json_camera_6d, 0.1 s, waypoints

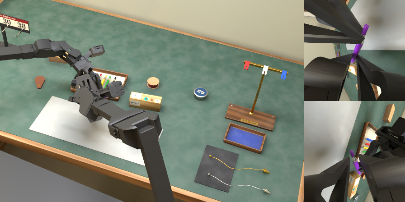R -200 -4 1576, -2 4 100, -30 -95 3, 18. L -170 -26 1603, 66 75 7, -32 19 93, 9. Camera 1220, 6 -70 -72
{"right": {"position": [-0.200, -0.004, 1.576], "rotation": [-0.955, 0.296, -0.032, -0.297, -0.954, 0.034], "gripper": 0.018}, "left": {"position": [-0.170, -0.026, 1.603], "rotation": [-0.679, 0.639, -0.362, -0.317, 0.190, 0.929], "gripper": 0.009}}

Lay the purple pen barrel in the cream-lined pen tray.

{"right": {"position": [-0.199, -0.001, 1.575], "rotation": [-0.954, 0.298, -0.038, -0.300, -0.954, 0.031], "gripper": 0.018}, "left": {"position": [-0.170, -0.026, 1.603], "rotation": [-0.676, 0.641, -0.364, -0.318, 0.191, 0.929], "gripper": 0.005}}
